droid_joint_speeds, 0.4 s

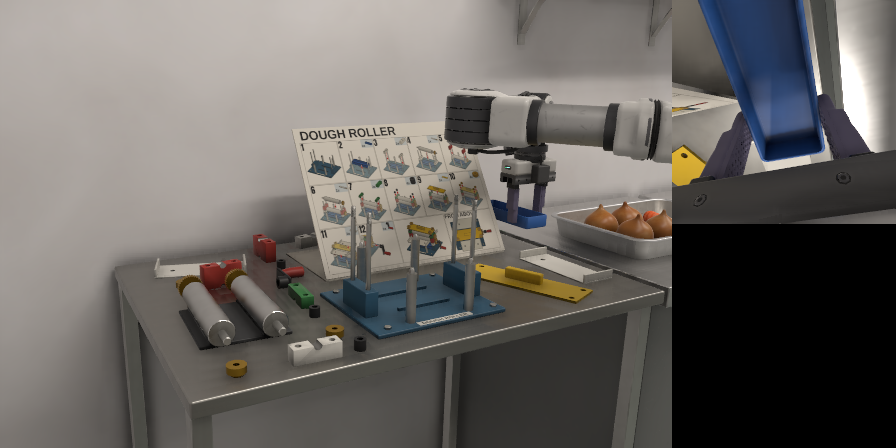R joints 4 91 91 106 -90 -89 117, 511 -411 74, 1 0 -100, -72 -69 -1, 57. Torso joints 690. Base. Camera 509 984 400, 28 -93 -25, -96 -29 0

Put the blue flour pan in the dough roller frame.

[0.01, 0.25, -0.32, -0.06, -0.32, -0.25, 0.02, 0.50, -0.006, 0.000, 0.000, 0.000]
